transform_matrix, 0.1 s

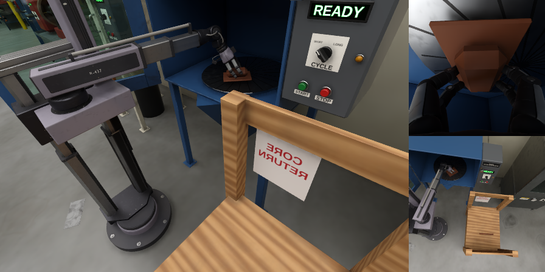R 298 798 946, 39 34 -86, -66 75 0, 63, tips 19 -33 146, 18 46 146, -18 46 146, -18 -33 146. Camera 993 -99 1448, -58 49 -65, 70 70 -10
matrix: -0.643 -0.661 0.386 0.298 -0.568 0.750 0.339 0.798 -0.514 -0.002 -0.858 0.946; gripper: 0.063; thumb: 0.019 -0.033 0.146; index: 0.018 0.046 0.146; middle: -0.018 0.046 0.146; ring: -0.018 -0.033 0.146

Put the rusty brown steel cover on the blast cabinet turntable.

matrix: -0.546 -0.771 0.329 0.280 -0.662 0.637 0.395 0.849 -0.514 -0.002 -0.858 0.947; gripper: 0.048; thumb: 0.018 -0.001 0.134; index: 0.018 -0.004 0.132; middle: -0.018 -0.004 0.132; ring: -0.018 0.012 0.127
